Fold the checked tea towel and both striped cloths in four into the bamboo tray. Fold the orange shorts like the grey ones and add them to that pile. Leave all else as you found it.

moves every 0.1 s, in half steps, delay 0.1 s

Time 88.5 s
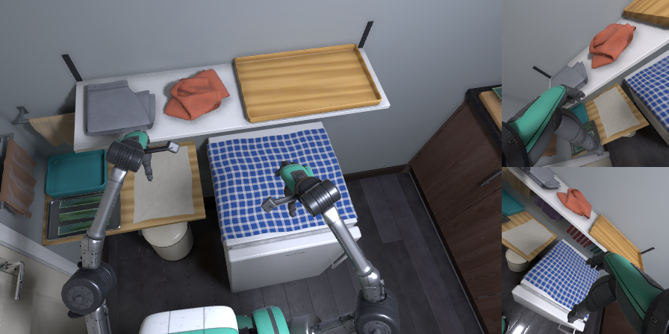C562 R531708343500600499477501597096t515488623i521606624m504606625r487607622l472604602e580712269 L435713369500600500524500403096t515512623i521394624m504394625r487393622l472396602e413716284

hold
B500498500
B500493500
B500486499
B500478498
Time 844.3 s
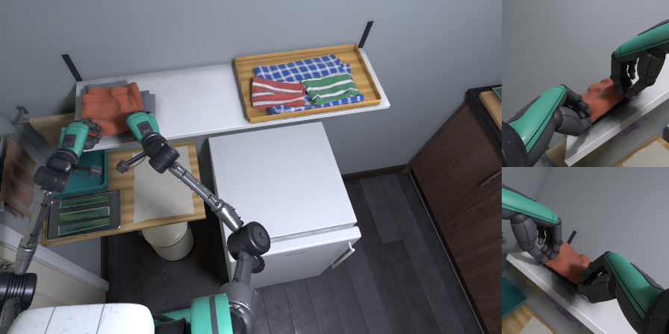C562 R420721399461581544463443573003t515538624i521556625m504556625r488556621l472559609e508739318 L394720393513580558502558419003t515462624i521444625m504444625r487443622l472442609e353745286

R497500508 L500500509
R498500505 L498500505m500500501
R500500504 L499500503
hold
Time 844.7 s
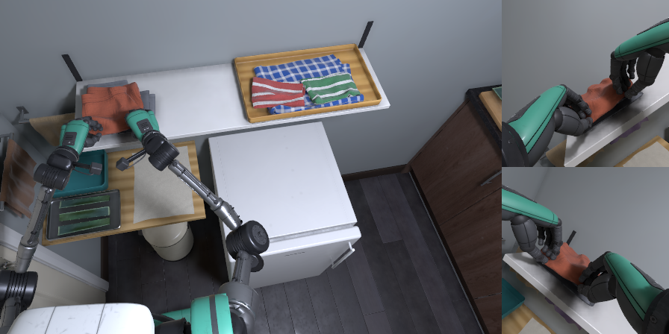C562 R419721401461581544463443573003t515538624i521556625m504556625r488556621l472559609e507738318 L394720395513580558502558419003t515462624i521444625m504444625r487443622l472442609e353745287

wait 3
Lm501500500
R501502502 L501502502
hold
Lm500499500
hold
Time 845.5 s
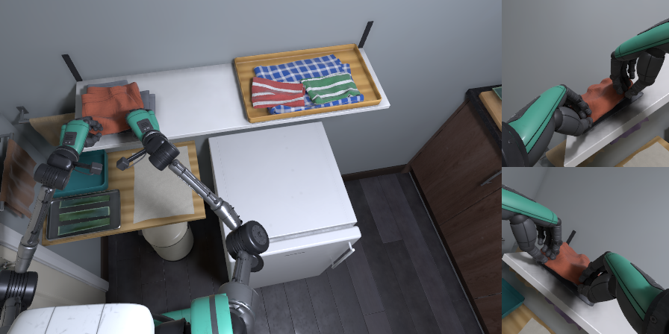C562 R419721401461581544463443573003t515538624i521556625m504556625r488556621l472559609e507738318 L394720395513580558502558419003t515462624i521444625m505444625r487443622l472442609e354745287

hold
R503494496t500495500i500505500m500505500r500505500l501505500 L501498497r500501500
R507488492t500489500i500511500m500511500r500510500l500508500 L501494493m499499500
R514482487t500484500i500515500m500515500r500515500l500513500 L503488488
R521478483t500482500i500517500m500516500r500517500l500513501 L504484485
R529472482t500482500i500518500m500517500r500513501l500519500e529490499 L502480486m500500501r500499500
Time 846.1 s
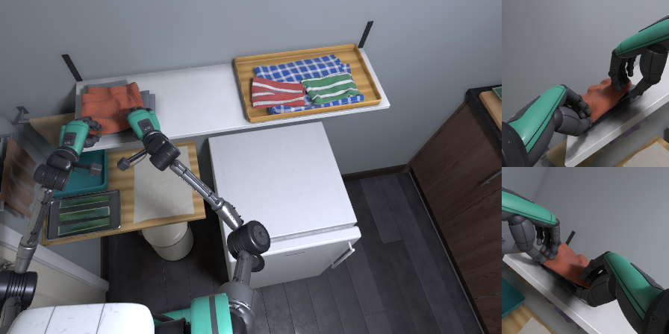C562 R421719400461581544463443573022t515528624i521565625m504565625r488566621l472567609e508738318 L394719394513580558502558419003t515462624i521444625m504444625r487444622l472442609e353745286

R537468484t500482500i500518500m500518500r500518500l500517500 L502474490498498501500m500501500
R541468489t500487500i500513500m500514500r500514500l501512499 L503468496496496502500
R545470492m500508500 L504462503495496503500
R548472493l501503499 L503460507495494504500
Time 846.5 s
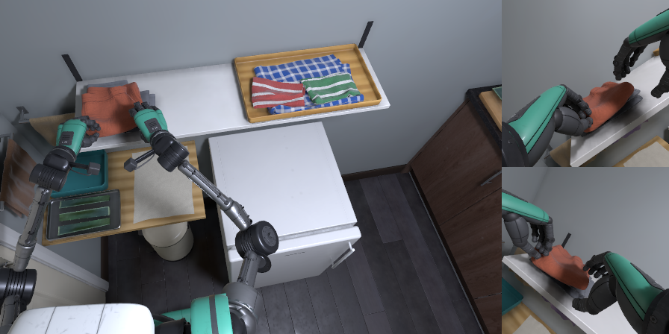C562 R428713397461581544463442573065t515507625i521587626m504587625r488587622l472588609e514736318 L395714392512581557503557418003t515462624i521444625m504444625r487443622l472442609e354743288

R551472495 L502462508495494504500
R551472495 L502466508495494503500
R551474495l499501500 L502472508495494503500
R551476495 L503480510495494503500
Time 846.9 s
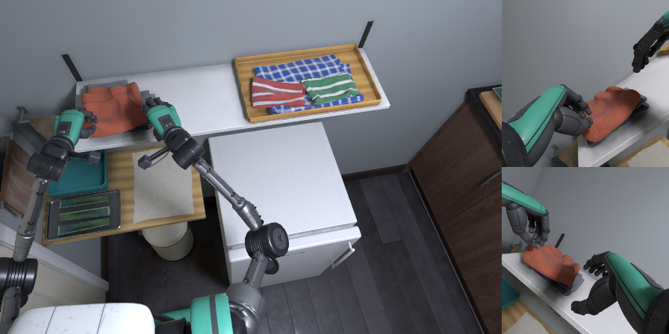C562 R438707395461581544463443573070t515504625i521589625m504589625r488590622l473591609e521734316 L395707393508583555505554416003t515462624i521444625m504444625r487443622l472442609e356736294

R551478495 L502488513495494504500
R551478495 L501492515495494504500
R551478495 L500494518495494503500
R550480494 L501494520496494502500
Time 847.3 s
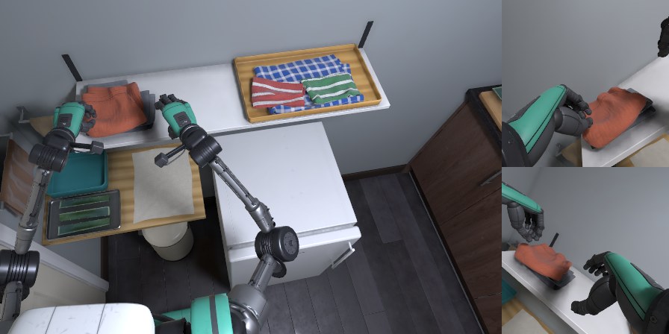C562 R449702395461581544463442573070t515504625i521589625m504589625r488590622l472591608e527732314 L395704396503586552507551414003t515462624i521444625m504444625r487443622l472442609e359731297

R552480493 L501496524497494504500
R553480494 L501496529495496504500e511472513
R551480495 L500496531495496503500e504462513
R551482495 L497496535496494502500e502458513
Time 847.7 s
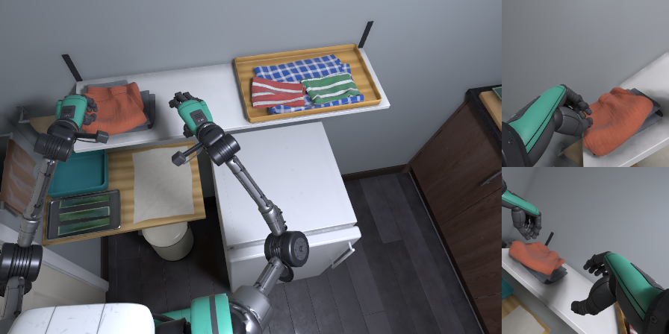C562 R460698393461581544463442573070t515504625i521589625m504589625r488590622l472591609e534730311 L395703401500587549509549413003t515462624i521444625m504444625r487443622l472442609e362726300

R551484495 L496496538496494502500e511462513
R554484496 L497496539496494502500e520464515
R554484496 L499498538496496502500
R547486497 L500498536497496504500
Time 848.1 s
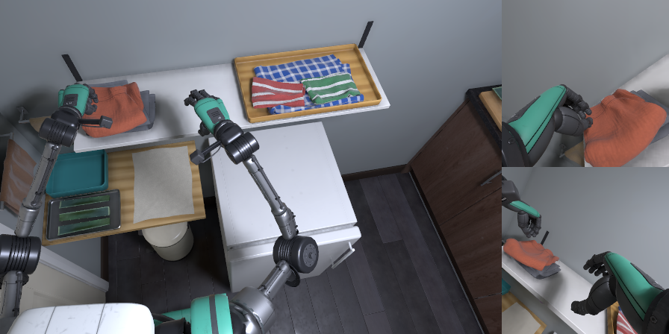C562 R471695392461581544463442573070t515504625i521589625m504589625r488590622l472591609e539728307 L394702409497589546512546412003t515462624i521444625m504444625r487443622l472442609e364718303

R539490497 L500498531497496504500
R530494497 L499498525
R519494498 L499500516500498500500
R508496498 L499500507
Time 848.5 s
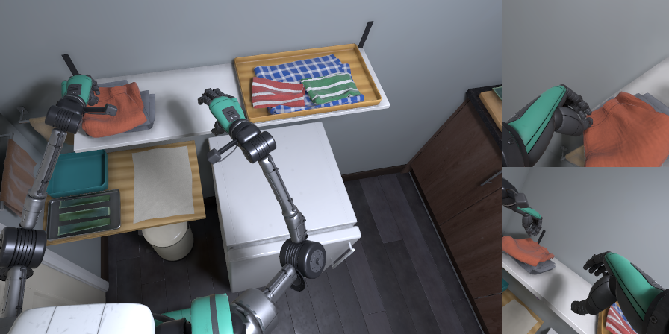C562 R480693392460581544463442573070t515504625i521589625m504589625r488590622l472591609e543727304 L394702416494590543514544411003t515462624i521444625m504444625r487443622l472442609e369712305

R502498499
hold
hold
hold
hold
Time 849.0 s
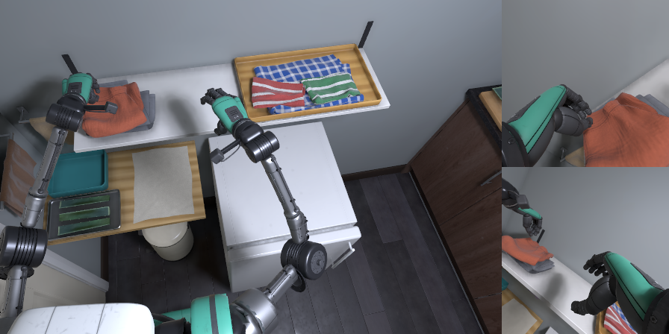C562 R481692392461581544463442573070t515504625i521589625m504589625r488590622l472591609e543726304 L394702417494590544514544411003t515462624i521444625m504444625r487443622l472442609e370711306

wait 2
L497498499t504499500i501495501m500499501
Lt526488496i502475503m500484505r500494502l500499501
L500498500t544472484i504440493m499455505r498470504l495487502
Lt544457469i505426476m500424491r496442497l490468497
Lt521451459i504441469m501427478r496428479l487450485
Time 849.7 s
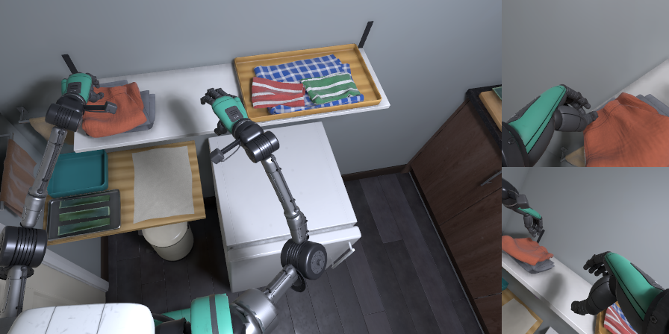C562 R481692392461581544463442573070t515504625i521589625m504589625r488590622l472591609e543726304 L393702417494590543514544411015t541452621i523416628m503426631r487434625l471439610e370711306

Lt497458463m502450474r497444474l492453479
Lt491476478m501478483l496468480
Lt493490491i500497496m500491491r500489489l500486488
Lt495497500m500496495l501495494
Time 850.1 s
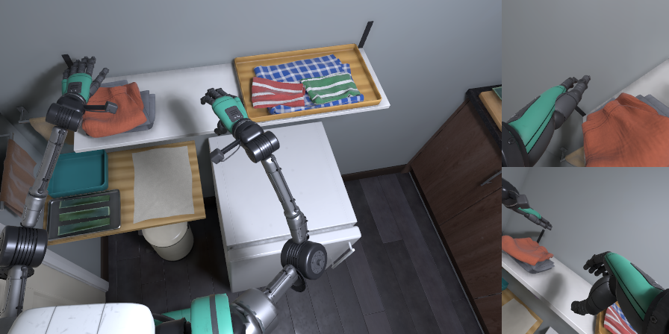C562 R481692392461581544463442573070t515504625i521589625m504589625r488590622l472591609e543726304 L394702417494590544514544411030t561399576i527358598m504351607r482359602l459383591e370711306

L499502498r500498497l501498497
L498510496t497499500i500499500
L499518494i500500501
L499526494i500500501
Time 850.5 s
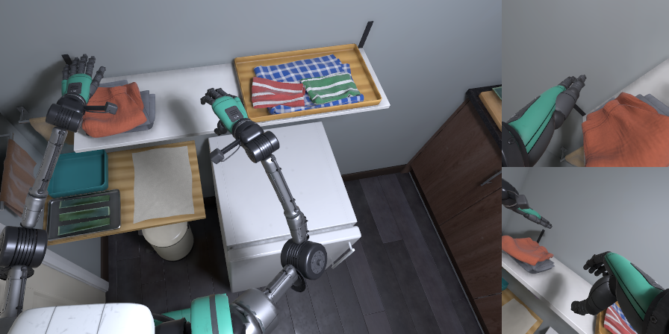C562 R481692392461581544463442573070t515504625i521589625m504589625r488590622l472591609e543726304 L393703416494590544514544411030t555396575i527357596m504347602r482355598l460378585e370712306

L498532492
L499540489498498501500
L498546487
L498548487
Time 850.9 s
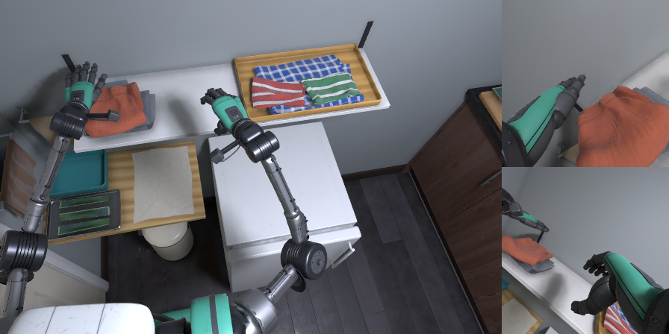C562 R481692392461581544463442573070t515504625i521589625m504589625r488590622l472591609e543726304 L393710415493590543515544411029t555396574i527357597m504347602r482355597l460378585e368717304

L499544489
L498536492
L498528492
L499522494
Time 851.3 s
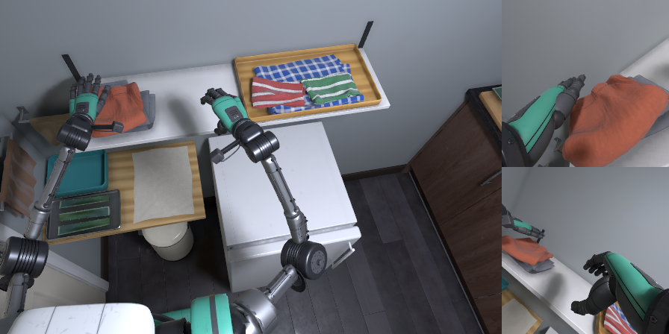C562 R481692392461581544463442573070t515504625i521589625m504589625r488590622l472591609e543726304 L393719412493590543515544411029t555396574i527357597m504347602r482355597l460378585e365724302

L500514496
hold
hold
hold
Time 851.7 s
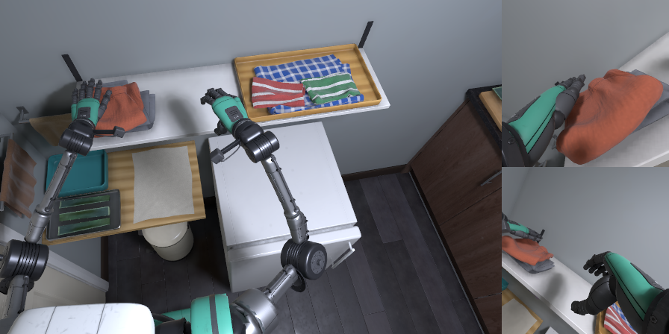C562 R481692392461581544463442573070t515504625i521589625m504589625r488590622l472591609e543726304 L393722412493590543515543411029t555396574i527357597m504347602r482355597l460378585e364727301

L500500500
L501506502
L501510502
L499512503
L499510503
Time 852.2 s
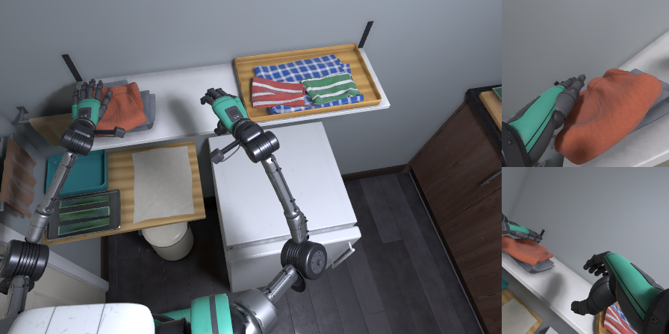C562 R481692392461581544463442573070t515504625i521589625m504589625r488590622l472591609e543726304 L393723412493590543515543411029t555396574i527357597m504347602r482355597l460378585e365727301

L499510503
L499512503
L499512503501500502500
L499510503
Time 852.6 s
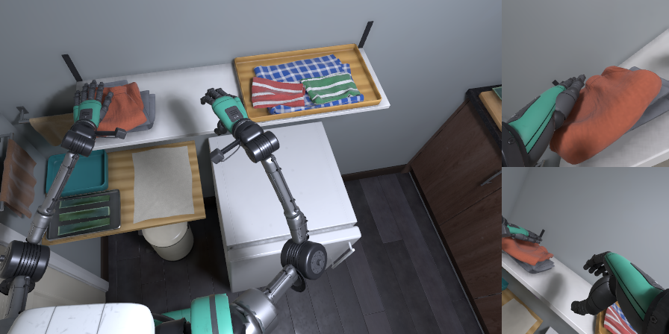C562 R481692392461581544463442573070t515504625i521589625m504589625r488590622l472591609e543726304 L393726413493590543515543411029t555396574i527357597m504347602r482355597l460378585e365728301

L499510503
L501510502
L502510504
L502510504
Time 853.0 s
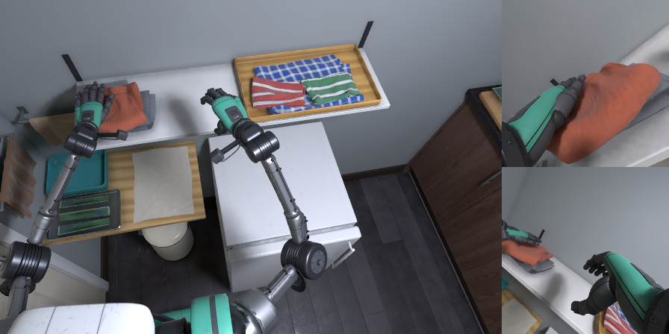C562 R481692392461581544463442573070t515504625i521589625m504589625r488590622l472591609e543726304 L393728413492590543514544411029t555396574i527357597m504347602r482355597l460378585e365729300

L499510503
L499510503
L499512503
L501512502
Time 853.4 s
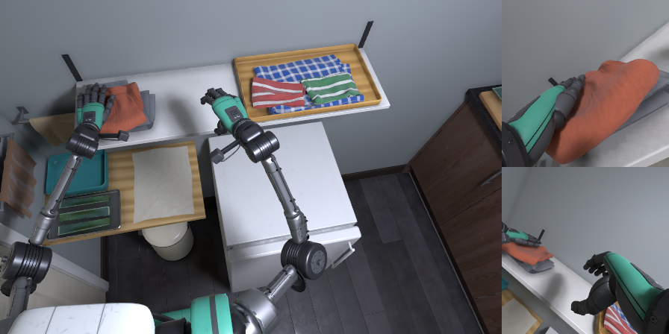C562 R481692392461581544463442573070t515504625i521589625m504589625r488590622l472591609e543726304 L393731414492590543514544411029t555396574i527357597m504347602r482355597l460378585e365730300

L501512502
L499510503
L499510503
L499510503
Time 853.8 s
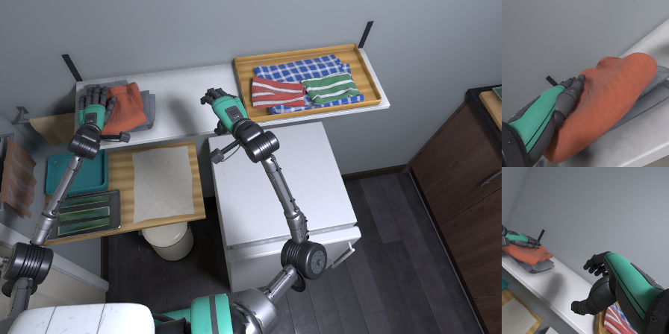C562 R481692392461581544463442573070t515504625i521589625m504589625r488590622l472591609e543726304 L393733415492590543514544411029t555396574i527357597m504347602r482355597l460377585e366731300

L501510502
L501510502
L502512504
L500512504
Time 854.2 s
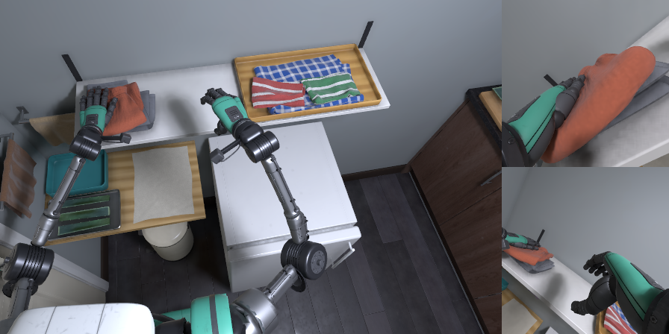C562 R481692392461581544463442573070t515504625i521589625m504589625r488590622l472591609e543726304 L393735415492590543514544411029t555396574i527357597m504347602r482355597l460377585e366731300

L499512503
L499512503t501500500
L499512503l501500500
L499512503
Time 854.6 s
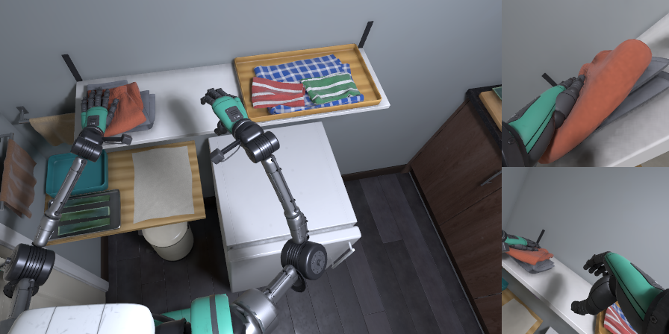C562 R481692392461581544463442573070t515504625i521589625m504589625r488590622l472591609e543726304 L393737416492590544514544411029t555396574i527356597m504347602r482355597l460377585e366732300

hold
Lt501501501i500501500
Ll500500501
L499508503
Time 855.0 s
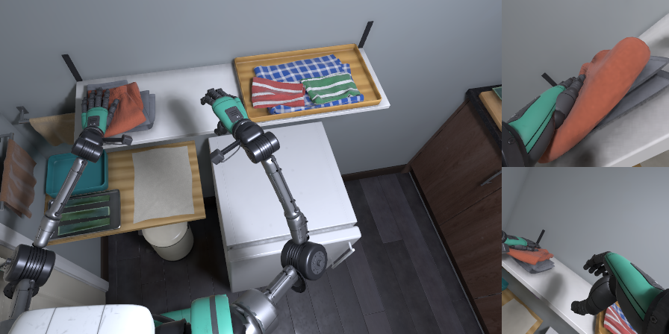C562 R481692391461581544463442573070t515504625i521589625m504589625r488590622l472591609e543726304 L393737416492589544514545412029t556396574i527356597m504347602r482355597l460377584e366732299

L499502503t500501501
L499496503e496490502
L501486502
L501478502499502498500l500501501
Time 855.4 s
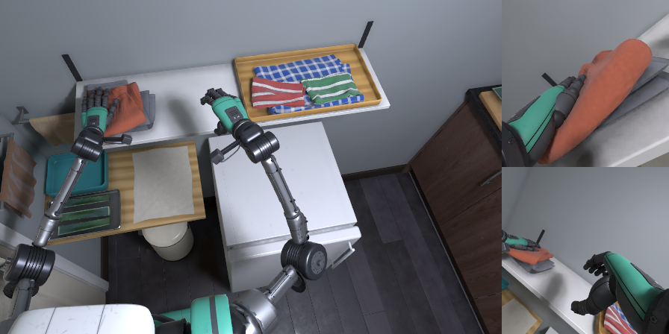C562 R481692392461581544463442573070t515504625i521589625m504589625r488590622l472591609e543726304 L393737416492590544514544412029t556396574i527357596m504347602r482355597l460377585e366732300

L504468500499502498500t500500501
L506464499l500500499
L513462498t499499500
L515466499t499499499l500499499
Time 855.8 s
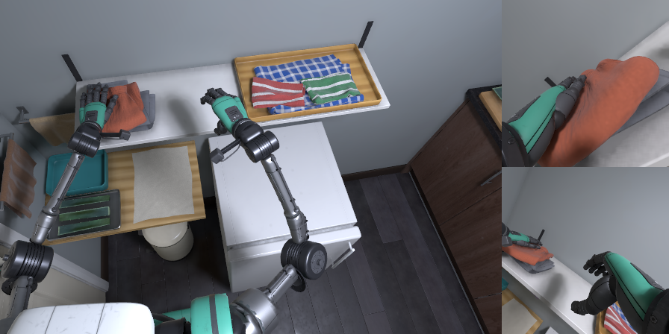C562 R481692392461581544463442573070t515504625i521589625m504589625r488590622l472591609e543726304 L394731416493590543514544411030t556397575i527357597m504347602r482355597l460378586e366729301

L522470500
L530472501500502500500t499499499
L537476502t501500500
L538482501500502500500
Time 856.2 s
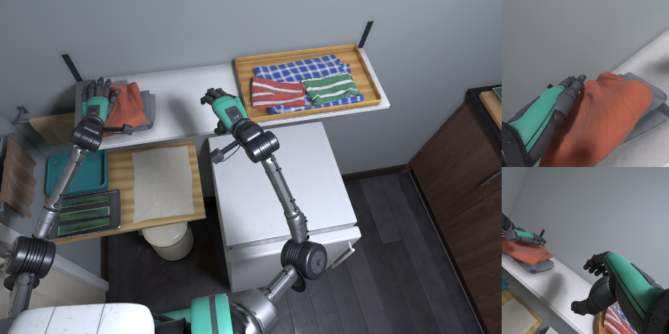C562 R481692392461581544463442573070t515504625i521589625m504589625r488590622l472591609e543726304 L398725416494590543514543411029t555396574i527357597m504347602r482355597l460377585e370725303

L539490503
L538496504500502500500t499500500
L536500505t499500500
L537504507500502500500
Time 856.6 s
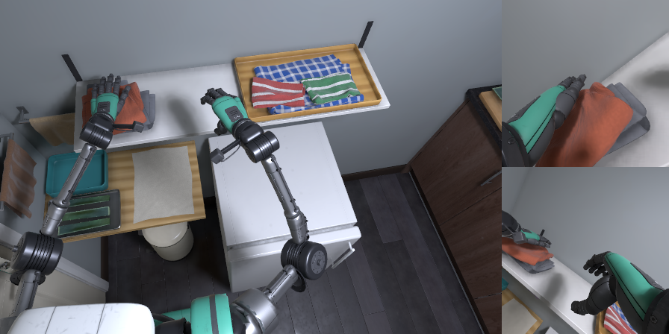C562 R481692392461581544463442573070t515504625i521589625m504589625r488590622l472591609e543726304 L406723417494590543512543411029t556396574i527357597m504347602r482355597l460377585e375722305

L532508507e518488505
L529508504500502500500e509486505
L521506503e503488501
L516506501e505492502
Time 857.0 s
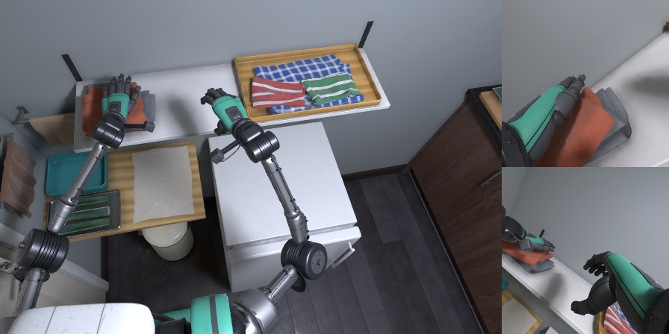C562 R481692392461581544463442573070t515504625i521589625m504589625r488590622l472591609e543726304 L413724418494590543511543411029t555396574i527357597m504347602r482355597l460377585e379720306

L507504501e503496501
L503500501
hold
hold
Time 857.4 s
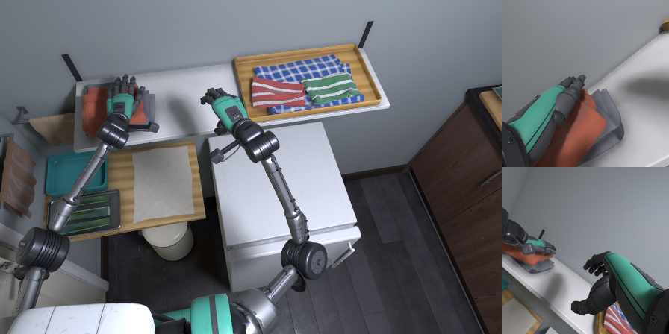C562 R481692392461581544463442573070t515504625i521589625m504589625r488590622l472591609e543726304 L415725419495590543511543410029t555396574i527357597m504347602r482355597l460377585e379718306

hold
L500504500
L501508502
L501512502
L501512502
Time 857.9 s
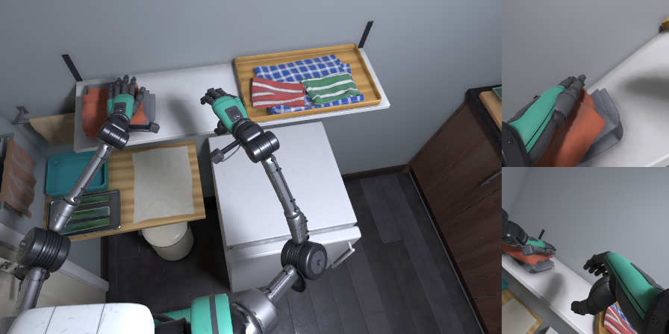C562 R481692392461581544463442573070t515504625i521589625m504589625r488590622l472591609e543726304 L416726419495590543511543411029t555396574i527357597m504347602r482355597l460377585e380719306

L501512502
L501512502
L501512502
L501510502
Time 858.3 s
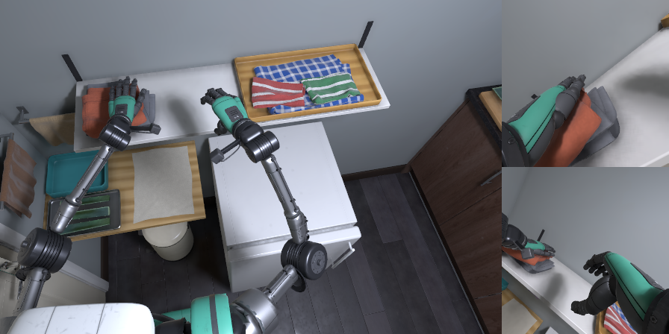C562 R481692392461581544463442573070t515504625i521589625m504589625r488590622l472591609e543726304 L416729420495590543511543410029t555396574i527357597m504347602r482355597l460377585e380720306

L501510502e493496499
L500512500
L498510501
L501510502
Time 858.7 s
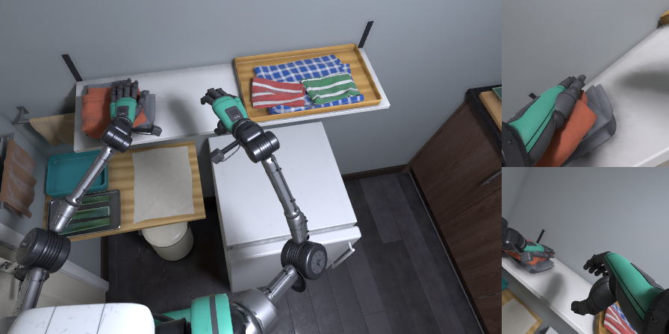C562 R481692392461581544463442573070t515504625i521589625m504589625r488590622l472591609e543726304 L416731420495590543511543411029t555396574i527357597m504347602r482355597l460377585e379720306

L501510502
L501512502e497500499
L501512502e497500499
L499512503e499502498
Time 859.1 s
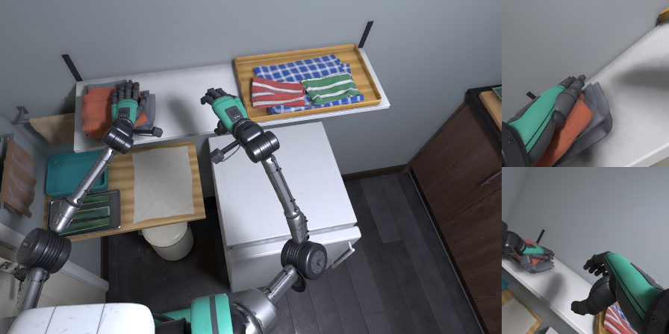C562 R481692392461581544463442573070t515504625i521589625m504589625r488590622l472591609e543726304 L416733420495590543511543411029t555396574i527357597m504347602r482355597l460377585e379720306

L501512502
L501510502
L501510502
L501512502
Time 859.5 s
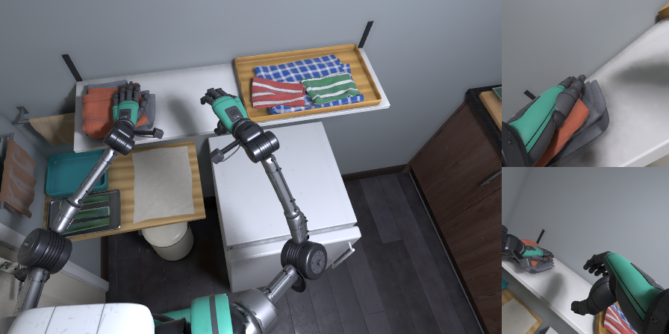C562 R481692392461581544463442573070t515504625i521589625m504589625r488590622l472591609e543726304 L416736421495590543511543411029t555396574i527357597m504347602r482355597l460377585e380721306

L501514502
L499514503
L499516503500500500500
Lt501500500l500501501
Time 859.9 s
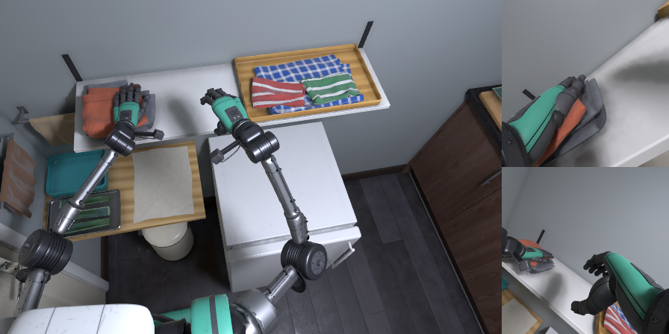C562 R481692391461581544463442573070t515504625i521589625m504589625r488590622l472591609e543726304 L416737421495590543511544411029t555396574i527357597m504347602r482355597l460376584e380721305

hold
L499502503
Lr501501502l500502502
Lt499500500
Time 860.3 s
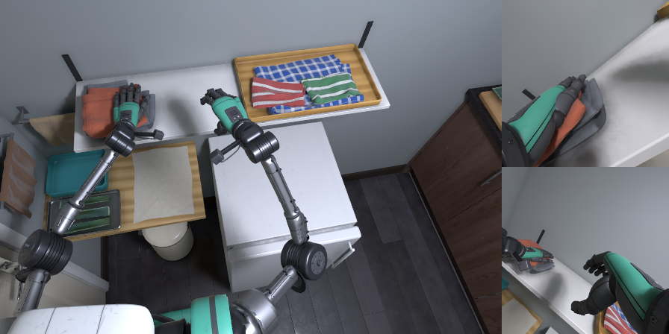C562 R481692392461581544463442573070t515504625i521589625m504589625r488590622l472591609e543726304 L416737421495590543511544411029t556396574i527357597m504347602r482355596l460377584e380721305

hold
L498504501r501502502
Lr501501501
L498502501
L498494501r500501501
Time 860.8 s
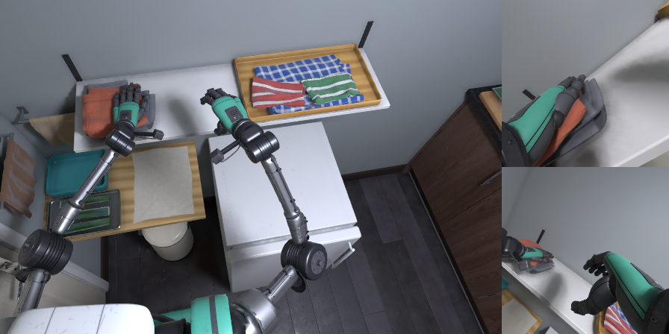C562 R481692392461581544463442573070t515504625i521589625m504589625r488590622l472591609e543726304 L416737421495590543511544411029t555396574i527357597m504347602r483355598l460377585e380721305

L498486501
L498474501
L497464499r500500499
L499454498r500499499l500499499e496470506
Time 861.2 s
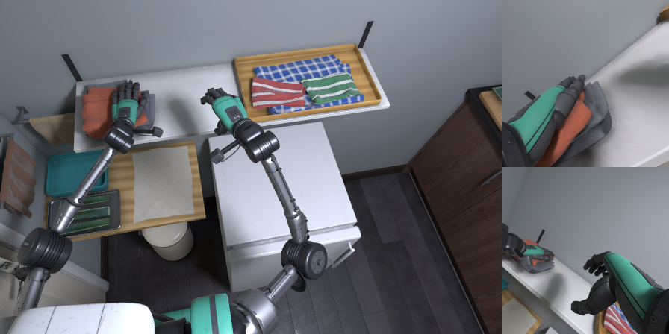C562 R481692392461581544463442573070t515504625i521589625m504589625r488590622l472591609e543726304 L416733421495590543511543411029t555396574i527357597m504347602r483356599l460378586e380720306

L498448496501498502500e491462504
L496446495
L496450495502500499500
L493450495
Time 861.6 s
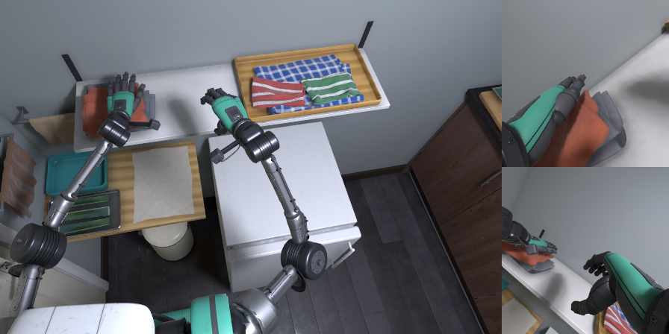C562 R481692392461581544463442573070t515504625i521589625m504589625r488590622l472591609e543726304 L415723421494590544512544411029t555396574i527357597m504347602r483355597l460377585e379714307

L491450491503500501500
L491450486
L489452483503500501500
L489450481504500500500
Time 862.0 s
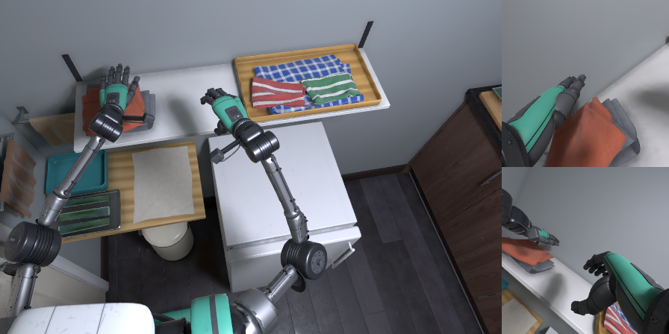C562 R481692392461581544463442573070t515504625i521589625m504589625r488590622l472591609e543726304 L414713419494589545511545412029t555396574i527357597m504347602r483355598l460377585e377710307

L486452480
L486454476503500501500
L485454474503500501500
L484454472
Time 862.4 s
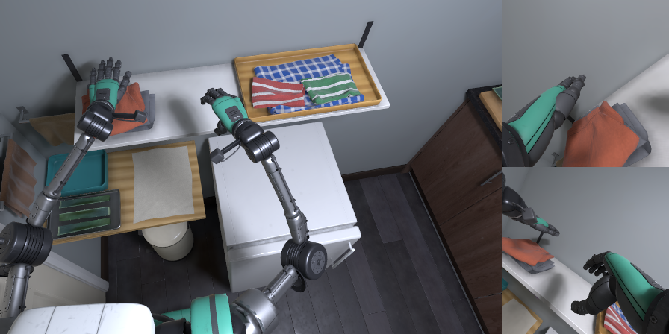C562 R481692392461581544463442573070t515504625i521589625m504589625r488590622l472591609e543726304 L411703414493588547511548413029t555396574i527357597m504347602r483355598l460377585e373709306

L482458473502500499500e473486495
L483464475
L486470480503500501500
L492480484
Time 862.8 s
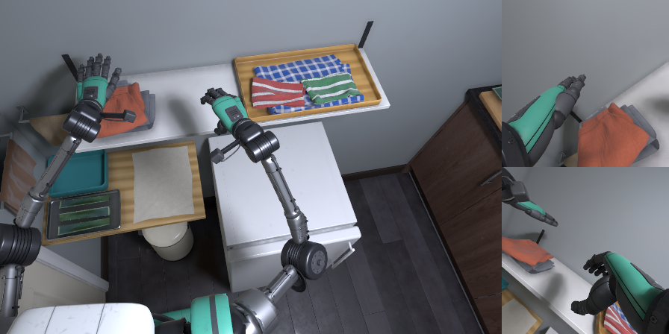C562 R481692392461581544463442573070t515504625i521589625m504589625r488590622l472591609e543726304 L407694409494587549511549414029t555396574i527357597m504347602r483355598l460377585e368706305

L495486489
L497492495
hold
hold
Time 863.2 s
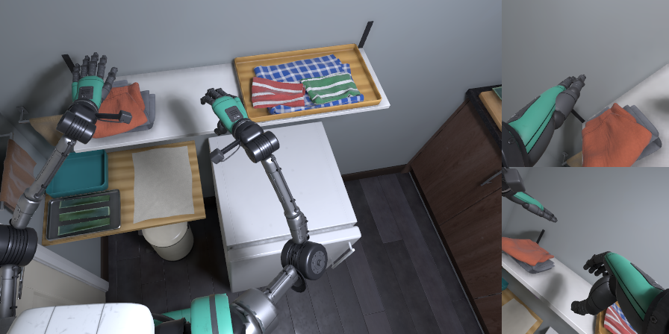C562 R481692392461581544463442573070t515504625i521589625m504589625r488590622l472591609e543726304 L406692407493587549511550414029t555396574i527357597m504347602r483355598l460377585e366706305

hold
hold
L502500499
hold
L502500499
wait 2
R501498497t500498500i500502500m500502500r500502500l500502499 L500496491502500499500
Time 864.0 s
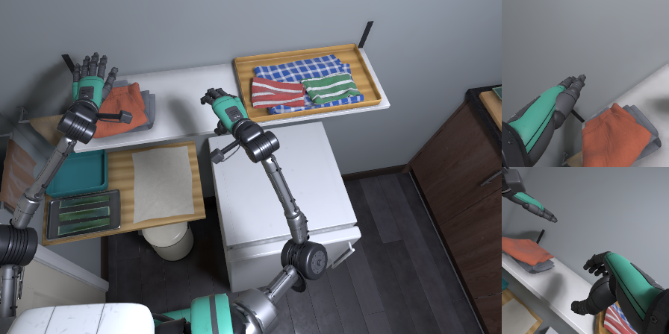C562 R481692392461581544463442573070t515504625i521589625m504589625r488590622l472591609e543726304 L407692407493587549511550414029t555396574i527357597m504347602r483355598l460377585e366706305

R504498494t500492500i500508500m500508500r500508500l500507497 L501494484504500500500
R505496491t500487499i500510500m500513500r500511500l501508496 L502492472505502502500
R507494488t500486498i500513499m500514500r500512500l500512494 L502490463507502501500
R508494485i500509499r500508500 L502488454509502500500
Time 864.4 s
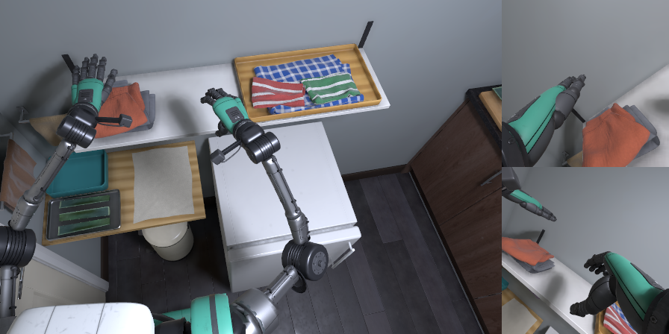C562 R481692391461581544463442573085t515497624i521597626m504597625r487597622l473595607e544726303 L407691404493585551510552415029t555396574i527357597m504347602r483355598l460377585e364707304

R510494484r500506500 L502488448509502500500
R511492481l499504498 L504486445510502502500
R511490481 L504486445512502501500
R512492483 L504486445512502501500e472508487
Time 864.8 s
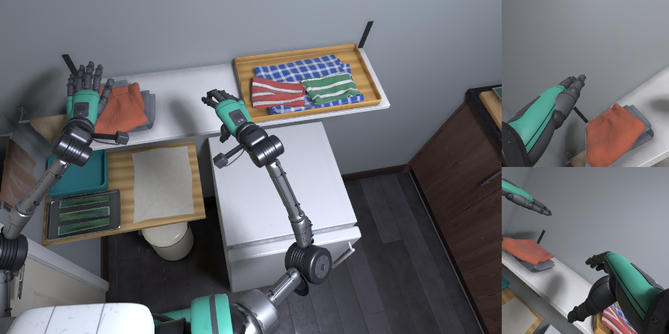C562 R483690388461581544463442573096t515488623i521605624m504606625r487607622l473602603e546726301 L408689394494581558509558419029t555396574i527357597m504347602r483355598l460377585e358711302

R512492483 L505488446510502502500
R508494485 L503488452507502501500
R507494488 L503488461507502501500
R506496490 L501492470
